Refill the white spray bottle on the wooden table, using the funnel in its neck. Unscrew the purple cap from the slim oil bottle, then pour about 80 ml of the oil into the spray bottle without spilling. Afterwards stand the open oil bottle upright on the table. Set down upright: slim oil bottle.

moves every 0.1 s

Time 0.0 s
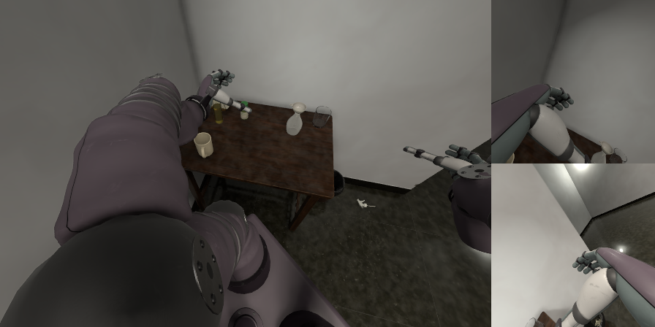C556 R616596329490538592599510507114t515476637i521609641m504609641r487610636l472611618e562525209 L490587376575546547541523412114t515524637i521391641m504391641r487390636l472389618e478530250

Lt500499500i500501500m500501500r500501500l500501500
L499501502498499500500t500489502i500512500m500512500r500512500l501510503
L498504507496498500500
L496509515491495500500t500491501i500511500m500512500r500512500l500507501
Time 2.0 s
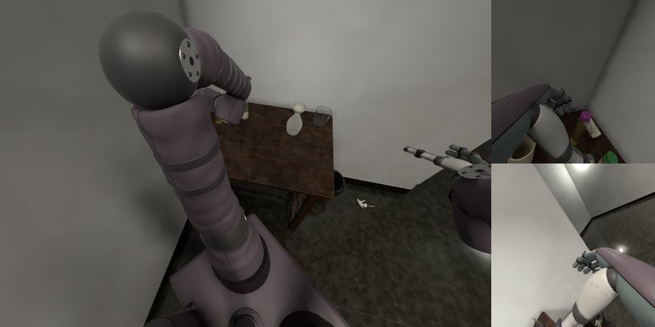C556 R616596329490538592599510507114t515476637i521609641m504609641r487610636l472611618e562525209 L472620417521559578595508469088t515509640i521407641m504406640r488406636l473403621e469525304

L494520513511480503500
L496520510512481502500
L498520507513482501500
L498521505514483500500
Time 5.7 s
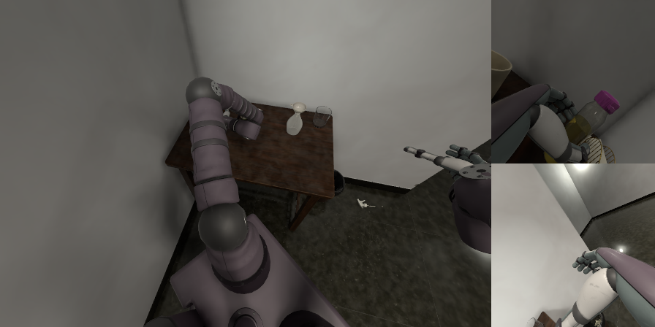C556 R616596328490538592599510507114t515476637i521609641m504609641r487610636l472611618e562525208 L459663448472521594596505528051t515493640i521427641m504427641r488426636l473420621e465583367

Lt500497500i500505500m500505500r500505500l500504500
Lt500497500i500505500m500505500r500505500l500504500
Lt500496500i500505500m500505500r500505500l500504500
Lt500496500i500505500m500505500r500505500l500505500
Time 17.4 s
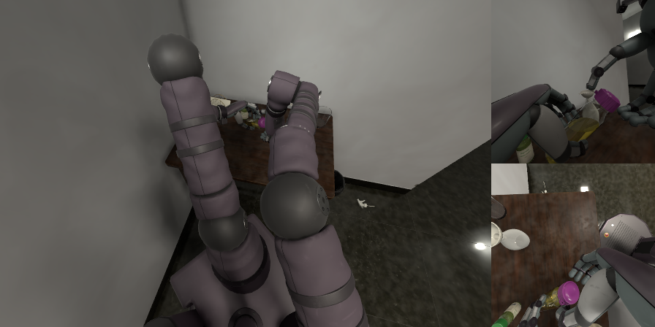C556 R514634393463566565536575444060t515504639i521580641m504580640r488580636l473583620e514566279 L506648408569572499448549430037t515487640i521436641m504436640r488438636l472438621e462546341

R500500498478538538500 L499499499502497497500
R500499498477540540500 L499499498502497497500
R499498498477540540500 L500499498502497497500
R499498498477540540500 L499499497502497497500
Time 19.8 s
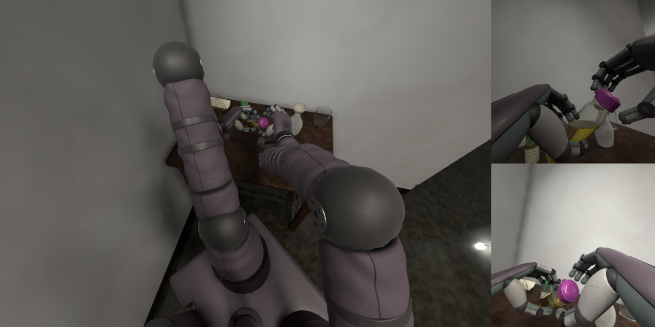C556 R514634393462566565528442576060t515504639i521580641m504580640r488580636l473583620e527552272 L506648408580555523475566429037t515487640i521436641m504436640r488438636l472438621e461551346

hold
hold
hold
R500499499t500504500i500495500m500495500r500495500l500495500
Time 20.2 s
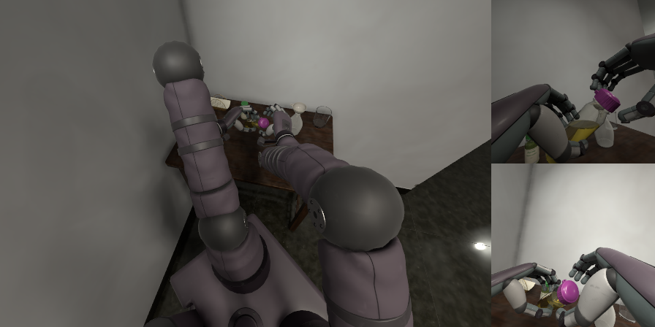C556 R514634393462566565528441576060t515504639i521580641m504580640r488580636l473583620e526552272 L506648408580555523475566429037t515487640i521436641m504436640r488438636l472438621e461551346

hold
Rt500504500i500495500m500495500r500495500l500495500
Ri500495500m500495500r500495500l500495500
Rt500502500i500495500m500495500r500495500l500495500
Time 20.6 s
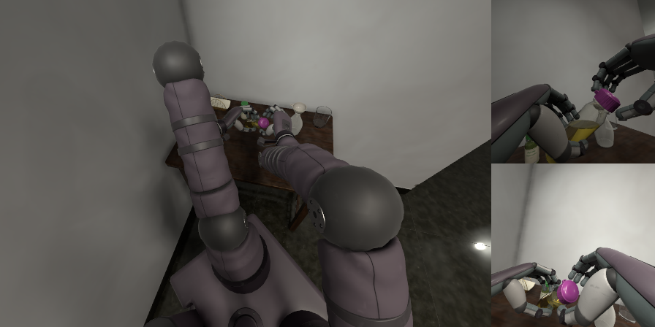C556 R514634393462566565528441576051t515508639i521574641m504574640r488574636l473577620e526552272 L506648408580555523475566429037t515487640i521436641m504436640r488438636l472438621e461551346

Rt500503500i500495500m500495500r500495500l500495500
Rt500503500i500495500m500495500r500495500l500495500
Rt500504500i500495500m500495500r500495500l500495500
Rt500504500i500495500m500495500r500495500l500495500
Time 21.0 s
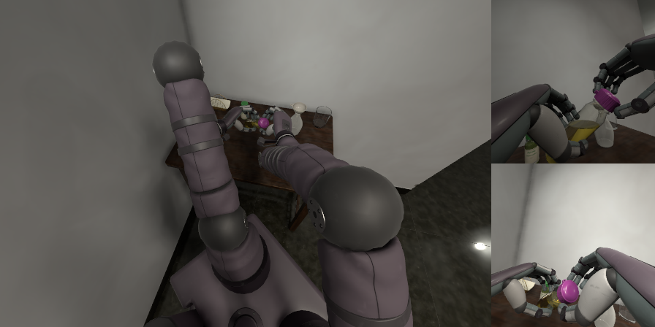C556 R514634393462566565528441576039t515512640i521566641m504566640r488567636l473570620e526552272 L505648408580555523475566429037t515487640i521436641m504436640r488438636l472438621e461551346

Rt500505500i500494500m500495500r500495500l500495500
Rt500505500i500499500m500495500r500495500l500495500 Lt502465491m500510496
Rt500501500i500498499m499500500r500494500l500494500
Rt500513498i500492497m500498498
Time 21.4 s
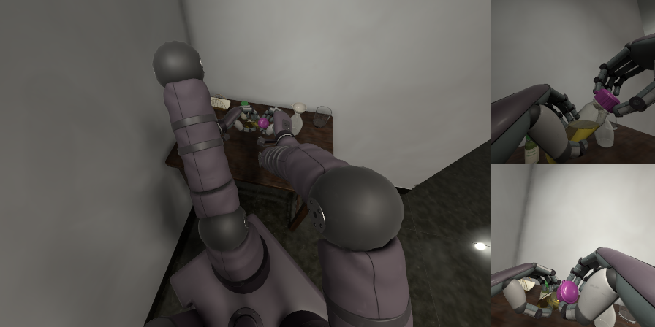C556 R514634393462566565528441576035t515514640i521565641m504563641r488560636l473563620e526552272 L505648408580555523475566429037t515488640i521436641m504436640r488438636l472438621e461551346

Rt501524495i499486495m500494497
R500499498500499499500t502529493i499484494m501492497
R500498498504492492500i499483494 L499498499500500501500
R501498498510484483500t502529493i499481494m500490497r500499500l500498500 L500498499499501502500
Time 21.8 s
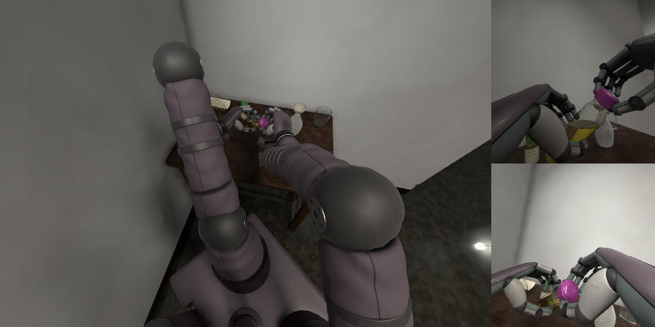C556 R514634393462566565527441576031t515517639i521564641m504563640r488558636l473560620e527552272 L506648408580555523475566429037t515487640i521436641m504436640r488438636l472438621e461551346

R501498498516474474500m500489496e516509511 L500498499499502502500
R501499498520466467500t503531492i498479493 L500499500498503503500
R499499498522461463500t503532491 L500499500498503503500
R500499497523459461500m501489496e518517516 L500498499498503504500
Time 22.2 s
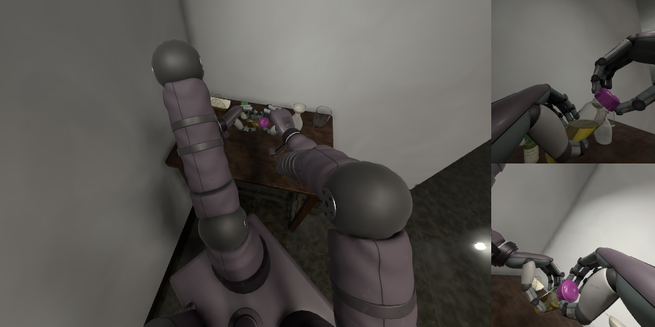C556 R514634394464566565474426562031t515517639i522564641m504563641r488557636l473558620e533555276 L506648408579558519471563428037t516487640i521435641m504436640r488438636l472438621e461550345

R500499497523458461500 L500498499498503504500
R500499496523458461500 L500497499499504503500
R500500496523459461500e506521515 L500498500498504503500
R500500497523459461500e501522515 L500498500498504503500
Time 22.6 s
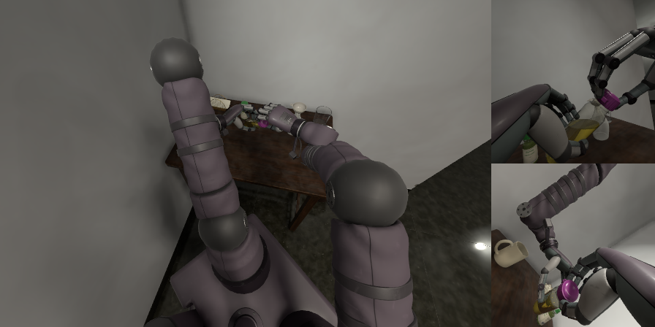C556 R513634393463566565426437523031t515518639i522564641m504563641r488557636l473558620e537561281 L505648408578561516466561428037t516487640i521435641m504436640r488438636l472438621e461549344

R500500497523459461500 L500498500498503504500
R501500497522459460500 L500498500499503504500
R501500497522459460500 L501498499499503503500
R501500497522459460500 L500498499498503503500
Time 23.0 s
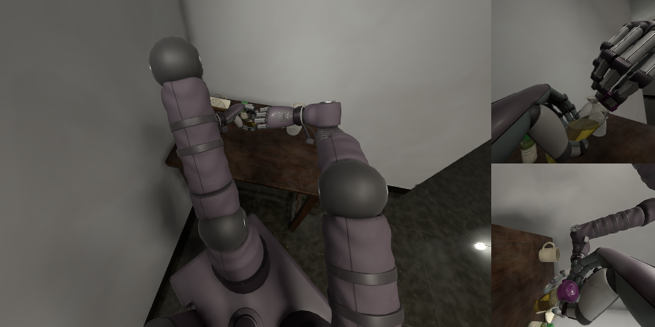C556 R514634393463566565408487462031t515518639i522564641m504563641r488557636l473558620e536567285 L506648408575565511460557428037t516487640i521435641m504436640r488438636l472438621e461548343

R501499498522459461500 L500498500498504503500
R501499498522460461500 L500497500498504504500
R501499498523460461500 L500498500498503504500
R501499498523460461500 L500498499498503503500
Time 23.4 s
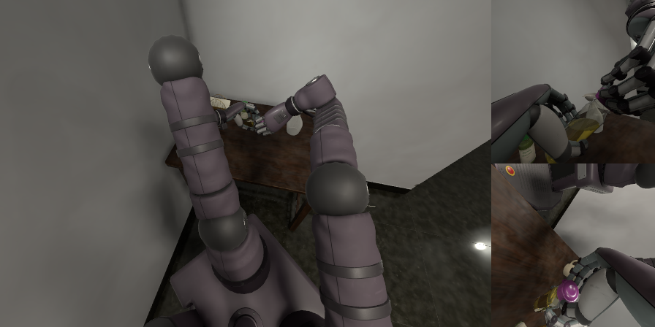C556 R514634392463566565443539428031t515518639i522564641m504563641r488557636l473558620e532571286 L506648408573568505455554429037t516487640i521435641m504436640r488438636l472438621e462547342

R501499498523460460500 L500498499498503503500t500466491
R501498499523460460500e462492488 L501498500498504503500
R500497499523460460500 L501498500498504504500
R500497498522461461500 L501497500498503503500
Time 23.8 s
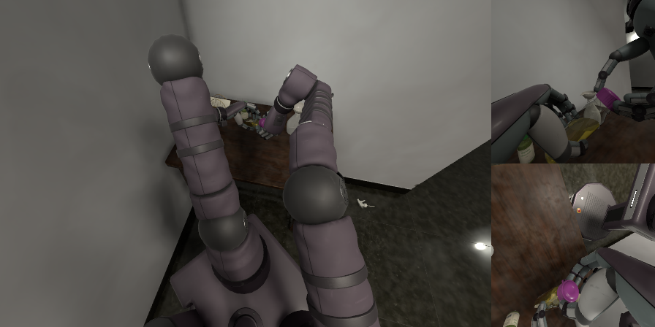C556 R514634393462566565507572431031t515518639i522564641m504563641r488557636l473558620e521568282 L506648408570571501450550430037t515487640i521435641m504436640r488438636l472438621e462546341

R501496497519466466500 L500497499499503503500
R502495496516473472500 L500498499499502502500
R502496496510483482500t503531491m500488494
hold
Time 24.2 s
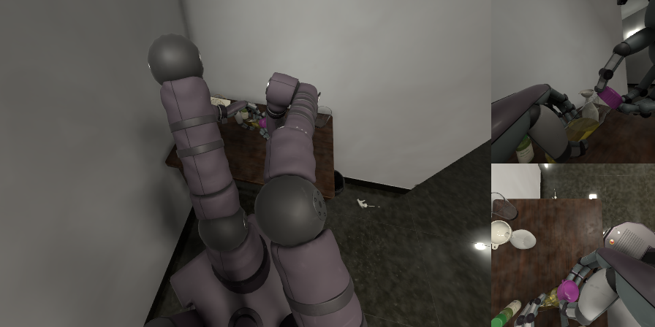C556 R515633392462566565554572457030t515518639i522564641m504563641r488557636l473558620e510563275 L506648408568573498446548430037t515487640i521435641m504436640r488438636l472438621e462546341

R500499498502498497500
hold
hold
R500499499
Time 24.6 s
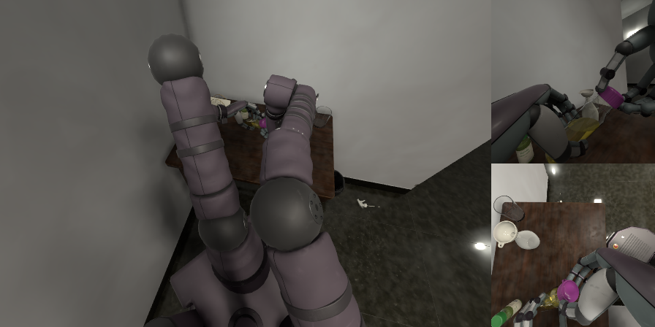C556 R515633392463566565556572459030t516518639i522564641m504563640r488557636l473558620e508563274 L506648408568573498446548430037t515487640i521435641m504436640r488438636l472438621e462546341

R502495495
R506489488
R511483480498504502500
R515482472495512504500i497478491
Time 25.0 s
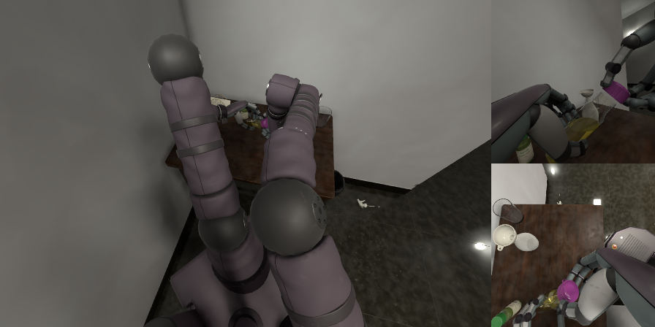C556 R517631389463566565555572458030t516518639i522564641m504563640r488557636l473558620e508559271 L506648408568573498447548430037t515487640i521435641m504436640r488438636l472438621e462546341

R514488471492521506500
R512499475489529508500
R508508481487533509500
R506514486486535510500
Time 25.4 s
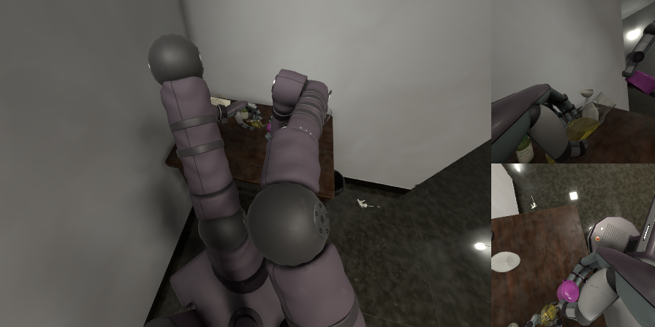C556 R521629381475570566537570440031t516517639i520564641m503562640r488557636l473558620e507558270 L506648408568573498447548430037t515487640i521435641m504436640r488438636l472438621e462546341

R505516488486535510500 L502497502
R505517489486535511500 L506494507501498500500
R506517490486535511500 L513489516502494500500
R505518491486535511500 L521484525503490500500
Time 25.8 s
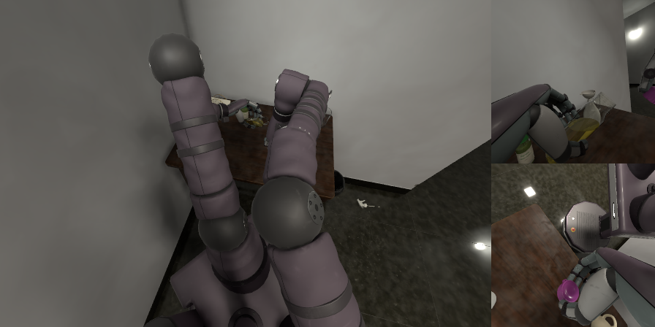C556 R524636377495580559493559420030t516517639i520564641m503562640r488557636l473558620e510564275 L508647411568573500448548429037t515487640i521435641m504436640r488438636l472438621e463546341

R505518492486535510500 L526481531503488499500
R505519492486535510500 L528479535504487499500
R505519492486535510500 L529479536504487499500
R506519492486535511500 L529478537504486499500
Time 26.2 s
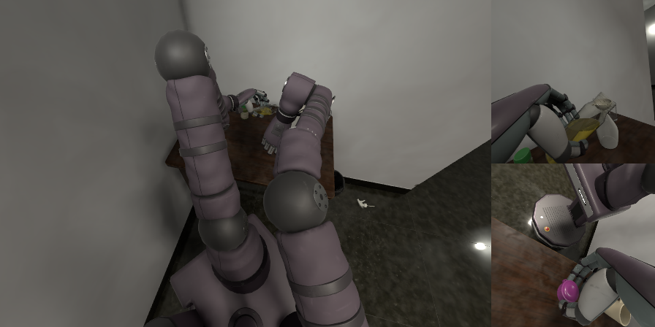C556 R527643374507589544453542422030t516517639i520564641m503562640r488557636l473558620e515570282 L517641423568572513460551424037t515487640i521435641m504436640r488438636l472438621e467544340

R507520493486535511500t501531492 L530479536505486499500
R507520493486535511500 L530479536505486500500
R507522493486535510500 L532480536507486501500
R507523493487535510500 L533481535508486503500
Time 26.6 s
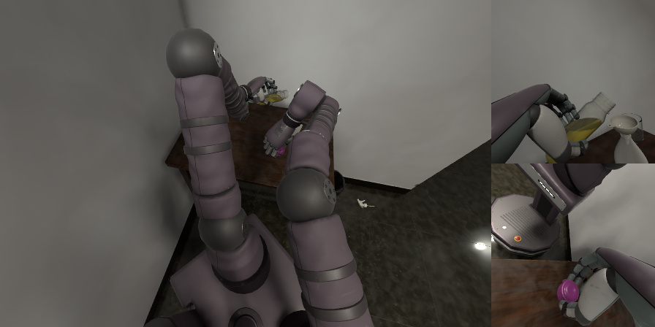C556 R529650371510596527423525441031t516517640i520564641m503562640r488557636l473558620e521575286 L526635435566571525471555422037t515487640i521435641m504436640r488438636l472438621e472544341

R507526492487535510500e511514509 L532487528510488506500
R508530492486535511500e511516508 L527496517512491510500
R508536493488531510500 L521503506513494513500
R506545494490525507500 L514506498513497514500
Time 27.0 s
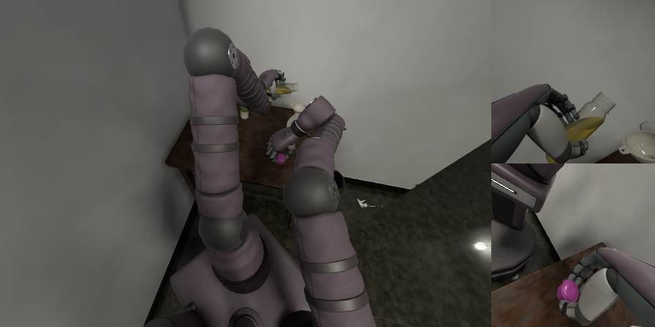C556 R531661367504600506402505480031t515517640i520564641m503562640r488557636l473558620e525580289 L536632446555572544476563426037t515487640i521435641m504436640r488438636l472438621e479544342

R504549496494517505500 L510507495511499512500
R501546497 L507507494509500510500
R501538498 L504505495506500508500t502463491i499521493m500512496l500502500
R500528498 L503503495505500506500l500503500
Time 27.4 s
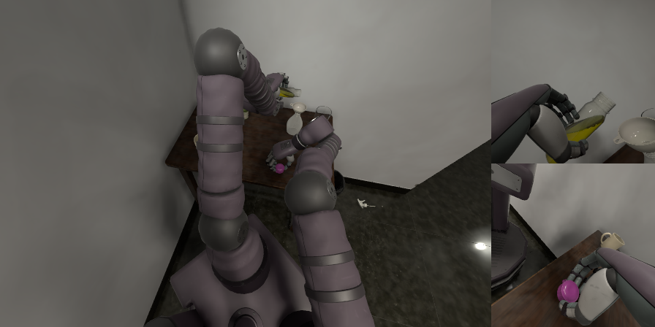C556 R532677366500600500400500494031t515517640i520564641m503562640r488557636l473558620e527587292 L539635445545573552468568434037t515487640i521435641m504436641r488438636l472439621e483544342

R500517499 L502501496503500504500
R500509499t500532491i499479492m502489495
hold
hold
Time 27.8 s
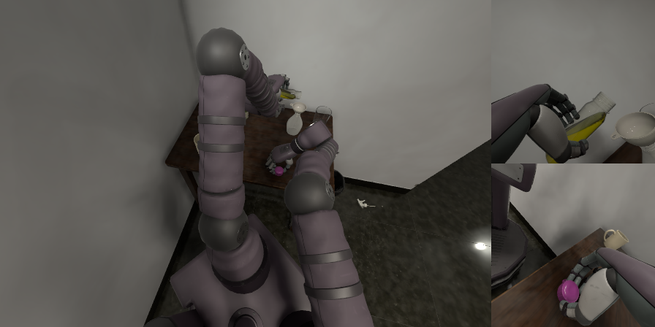C556 R532682366500600500400500494031t514517639i521564641m504563640r488557636l473558620e527590293 L539636444542573554466568435037t516487640i521435641m504436641r488438636l472441621e484544343

hold
hold
L500498499
hold
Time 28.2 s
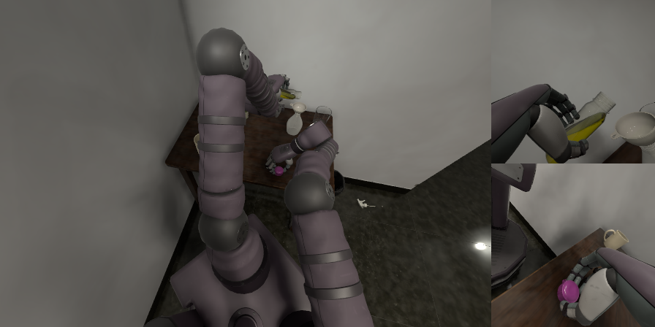C556 R532682366500600500400500494031t514517639i521563641m505563640r488557636l473558620e527590293 L539636444542573554466568435037t516487640i521435641m504436641r488438636l472441621e484544343

Rt503531491
hold
hold
hold
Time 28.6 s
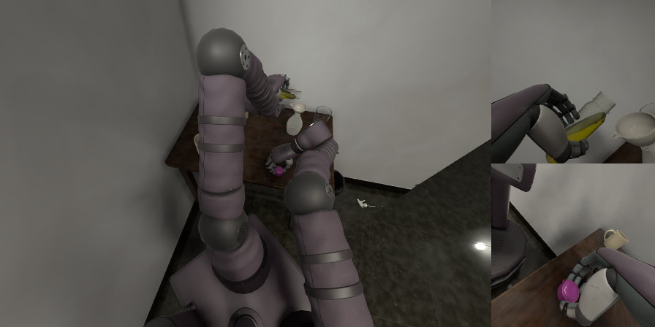C556 R532682366499600500400500494031t514517639i521563641m505563640r488557636l473558620e527590293 L539636444542573554466568435037t516487640i521435641m504436641r488438636l472441621e484544343

hold
hold
R500499499
hold
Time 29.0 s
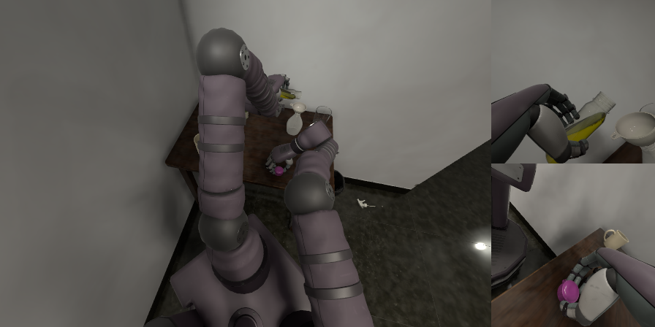C556 R532682366500600500400500494031t514517639i521563641m505563640r488557636l473558620e527590293 L539636444542573554466568435037t516487640i521435641m504436641r488438636l472441621e484544343

hold
hold
Rt504532491
hold
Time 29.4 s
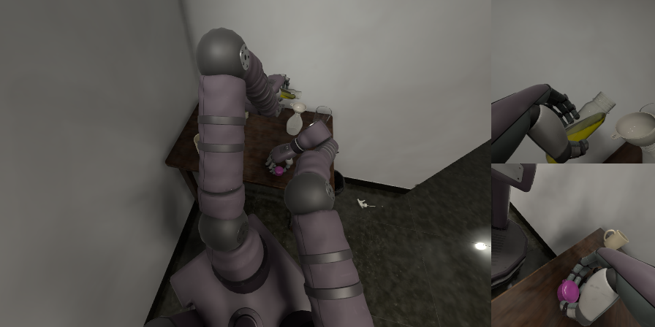C556 R532682366500600500400500494031t514517639i521563641m505563640r488557636l473558620e527590293 L539636444542573554466568435037t516487640i521435641m504436641r488438636l472441621e484544343

hold
hold
hold
Rt502520496i499487496m500493497 L500500498501499502500
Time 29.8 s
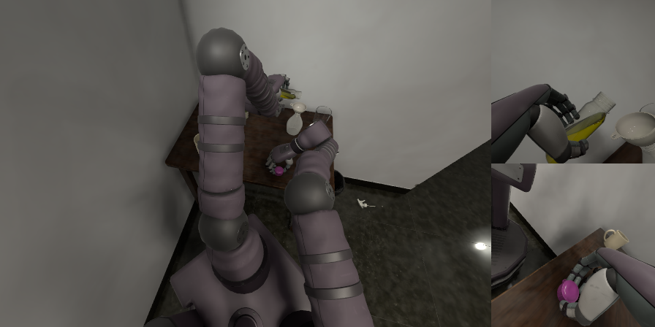C556 R532682366500600500400500494031t515517639i521564641m505563640r488557636l473558620e527590293 L539636444542573554466568435037t516487640i521435641m504436641r488438636l472441621e484544343

Rt500503500i500498500m500499500 L501501498502499503500
Rt500498500i500502500m500502500r500502500l500502500 L501502498503499504500
Rt500497500i500504500m500504500r500504500l500504500 L501501498503499504500
Rt500494499i500508499m500508499r500511500l500512500 L500501498504500504500
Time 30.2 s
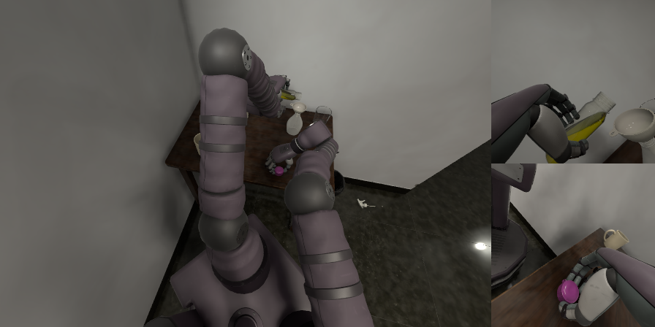C556 R532682366500600500400500494035t515515640i521565641m504564641r488558636l473560620e527590292 L539636444539573556464568436037t516487640i521435641m504436641r488438636l472441621e485544343

Rt500486500i499517499m500516500r500517500l500521500 L500501498504500504500
Rt500490500i500512499m500512500 L500500498504500504500
Rt500496500i500505500r500512500l500511500 L501498498503500504500
L501496498503500504500
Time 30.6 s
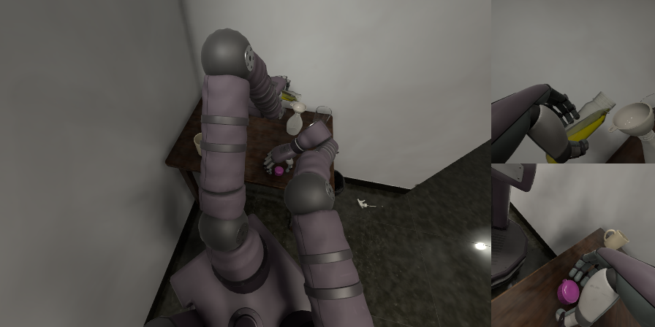C556 R532682366500600500400500494062t515503639i521580640m504580640r488576636l473581621e527590292 L539637444535572560461569440037t516487640i521435641m504436641r488438636l472441621e486545343

R500497499 L501496498503500504500
R500491499 L500497498503500503500
R500483498 L500498498502500502500
R500468495503500500500 L500498498501500502500
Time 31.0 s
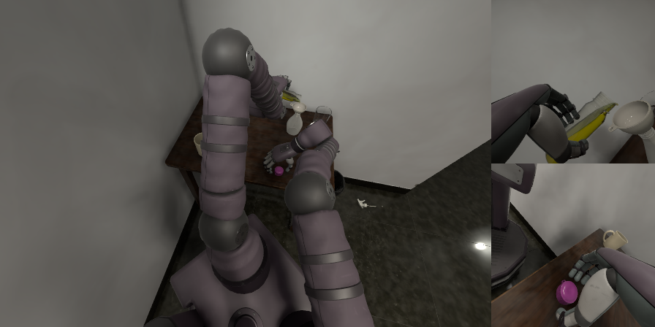C556 R532679366500600500400500494060t515504639i521579641m504580640r488580636l473583621e527588292 L539637444533572562458570442037t516487640i521435641m504436641r488438636l472441621e487544342

R501457492506500500500 L500498498501500501500
R501454486513500501500 L500497498501500501500
R501460480518500501500 L500497498501500501500
R500468475522500501500e476449467 L500498499501500501500
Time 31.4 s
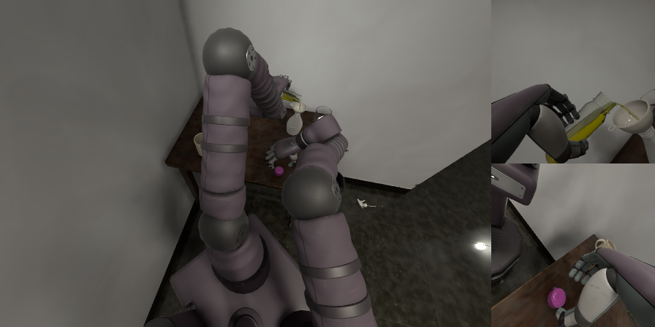C556 R533665363499599513400500494060t515504639i521579641m504580640r488580636l473583621e522573285 L539637444532572562457569442037t516487640i521435641m504436641r488438636l472441621e487544342

R501475473523500501500e479455466 L500498499501500501500
R501479473523500501500e483460467 L500498499501500501500
R502481474523500501500e489465469 L500497498501500501500
R502484476520500501500e492471473 L500497498501500501500
